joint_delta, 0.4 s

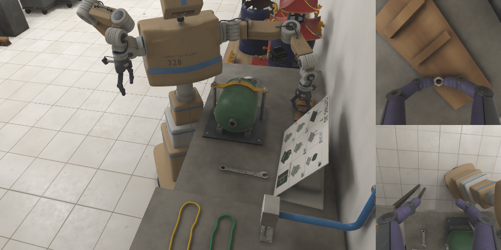R joints 163 30 -139 103 -80 56 -11, 331 -322 334, -3 0 -100, -88 48 3, 69, tips 0 -44 146, 0 43 147. L joints 103 64 -125 75 -67 12 -58, 370 550 8, 0 -1 -100, 94 35 0, 14, tips 0 16 130, 0 -15 130. Torso joints 458. Base. Camera 1491 -300 1066, -74 15 -65, 25 97 -6

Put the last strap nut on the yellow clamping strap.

R501500500501500500500501t500500500i500500500 L506502501505495498502486t500495498i500507497
